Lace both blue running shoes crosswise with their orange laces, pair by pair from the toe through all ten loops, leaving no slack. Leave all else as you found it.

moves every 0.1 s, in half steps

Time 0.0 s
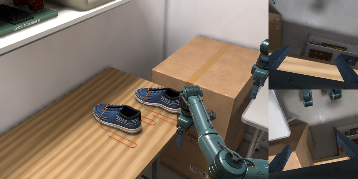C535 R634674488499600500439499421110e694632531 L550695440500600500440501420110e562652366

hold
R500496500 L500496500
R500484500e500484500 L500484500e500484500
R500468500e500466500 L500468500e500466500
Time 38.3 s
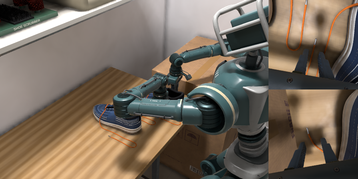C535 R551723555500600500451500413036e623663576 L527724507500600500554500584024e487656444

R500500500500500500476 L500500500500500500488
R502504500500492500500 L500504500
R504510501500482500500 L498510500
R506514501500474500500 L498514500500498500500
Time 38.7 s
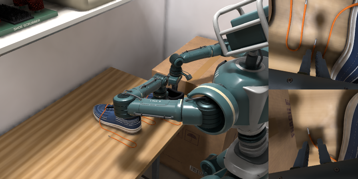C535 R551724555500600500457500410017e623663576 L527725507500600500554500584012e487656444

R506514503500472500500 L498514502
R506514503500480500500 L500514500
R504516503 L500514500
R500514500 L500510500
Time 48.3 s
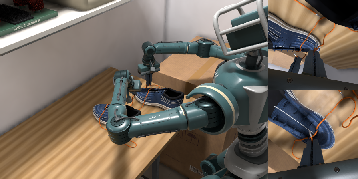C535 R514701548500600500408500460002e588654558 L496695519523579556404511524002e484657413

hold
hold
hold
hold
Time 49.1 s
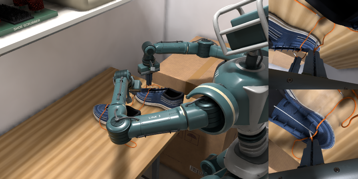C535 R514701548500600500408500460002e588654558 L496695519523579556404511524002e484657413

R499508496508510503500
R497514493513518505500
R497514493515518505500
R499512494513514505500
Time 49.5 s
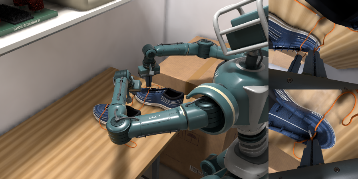C535 R513703547498600507405500469002e588655558 L496695519523579556404511524002e484657413

R501510496508508503500
R500506498
R505502497
R507500493
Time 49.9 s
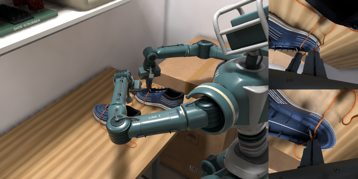C535 R514705546497599511404500472002e588656558 L496695519523579556404511524002e484657413

R507502493
R503504492
hold
R500500498502502500500
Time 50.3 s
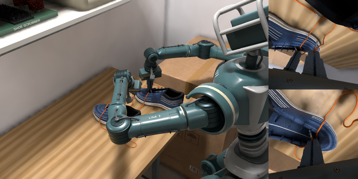C535 R515705544497599511404500472002e588656559 L496695519523579556404511524002e484657413

R502502502512512502500
R504504503522524502500
R506504501528528503500
R506504501528528503500
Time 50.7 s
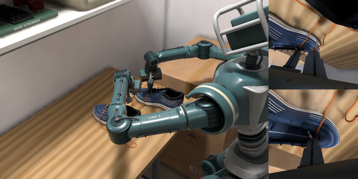C535 R515706545498597524401501487002e587656557 L496695519523579556404511524002e484657413

R506504499528528503500
R507504497526526503500
R505502493516516503500
R504500491500506502500
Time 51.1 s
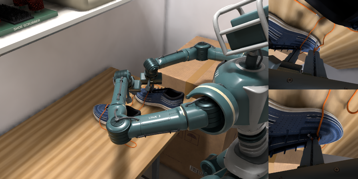C535 R517707544502591541400500504002e584656554 L496695519523579556404511524002e484657413

R501502492480498500500
R499504494465496500500e517504517
R501504494459494501500
R501502494459494501500
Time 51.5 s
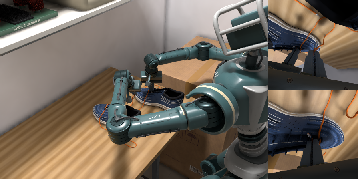C535 R517707542500598521400500502002e587657557 L496695519523579556404511524002e484657413

R501502496473496501500
hold
hold
hold
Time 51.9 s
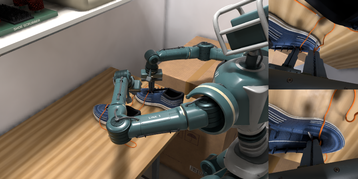C535 R517707542500600509400500500002e589659558 L496695519523579556404511524002e484657413

hold
hold
R500500500500500500510
R500500500500500500506
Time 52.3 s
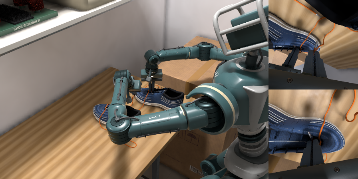C535 R517707542500600509400500500007e589659558 L496695519523579556404511524002e484657413

hold
hold
R500496500
R500488500
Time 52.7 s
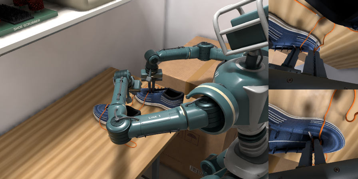C535 R517707542500600509400500500007e589659558 L496695519523579556404511524002e484657413

R498482502506496499500
R497484506518490499500
R499490508526486501500
R499492508528486501500
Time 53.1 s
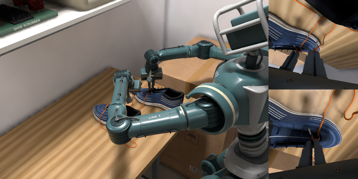C535 R517704543499598520400500494007e587656558 L496695519523579556404511524002e484657413

R497492508524488500504
hold
hold
hold
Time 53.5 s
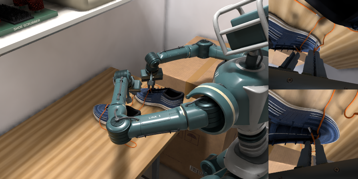C535 R516703544497595531401501489011e586654557 L496695519523579556404511524002e484657413

hold
hold
hold
hold
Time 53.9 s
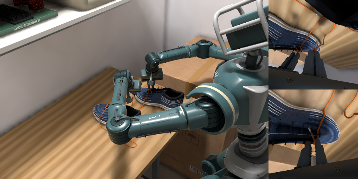C535 R516703544497595531401501489011e586654557 L496695519523579556404511524002e484657413

hold
hold
hold
hold
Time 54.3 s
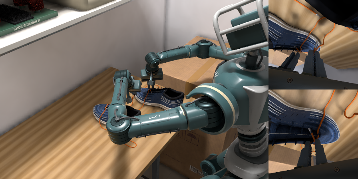C535 R516703544497595531401501489011e586654557 L496695519523579556404511524002e484657413

hold
R497506504512492502503
R495510507521486506500
R495512507523486506496
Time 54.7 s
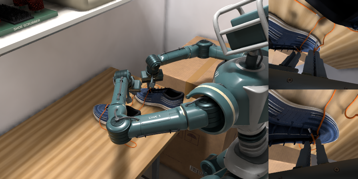C535 R516704544494592538401500484014e586654557 L496695519523579556404511524002e484657413

R495510507520488504500
R497512504512492502500
R500512500
R500508500
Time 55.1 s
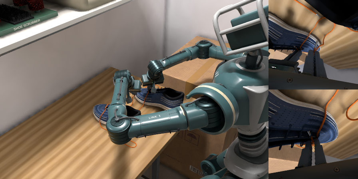C535 R515707545489588546402500478008e586655557 L496695519523579556404511524002e484657413

hold
hold
R500500500500500500492
hold
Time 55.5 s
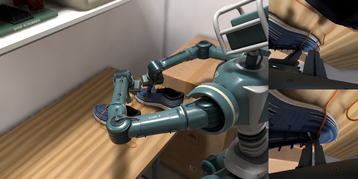C535 R515707546489588546402500478003e586655557 L496695519523579556404511524002e484657413

hold
hold
R502500498500504500500
R505498497500518500500
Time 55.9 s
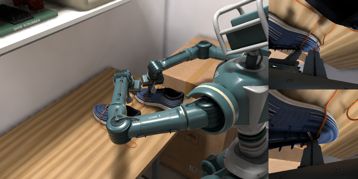C535 R515707545491588546402500481002e586655557 L496695519523579556404511524002e484657413

R509496496498528500500e486494487
R507498493486524499500e498500498
R503502492472514499500e509506508
R503506492466508498500e512514510
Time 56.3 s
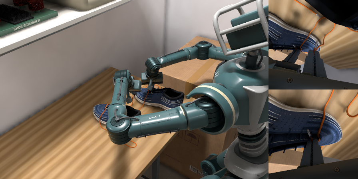C535 R516707544498594534400499496002e585655556 L496695519523579556404511524002e484657413

R502506490464506497500e514516511 L500500500
R502504490464506499500
R502502490467506500500
R501502494480504500500
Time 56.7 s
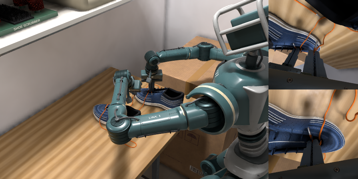C535 R517708542499599511400499500002e588659558 L497695519523579556404511524002e484657413

R500500498492500499510
R500500500498500500507
R500498500500500500500
R500490500502498500500
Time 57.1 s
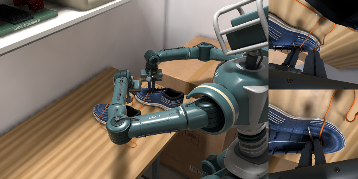C535 R517708542500600509400500500008e589659558 L496695519523579556404511524002e484657413

R500482500506498501500
R497482504514494501500
R497488508522488500500
R496490509528484501500
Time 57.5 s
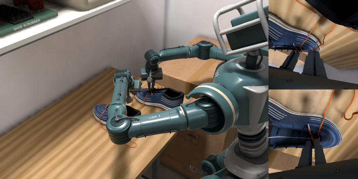C535 R516704543498598521400500494008e588657558 L496695519523579556404511524002e484657413

R497492508528484501503
R497494504518490501500
hold
hold
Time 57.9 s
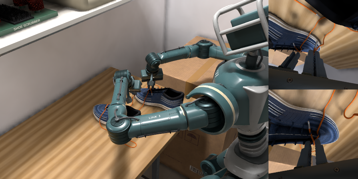C535 R516703544496595531401500488011e587655557 L496695519523579556404511524002e484657413

hold
hold
R506488513500488500503
R511476528500474500500 L500500502500498500500
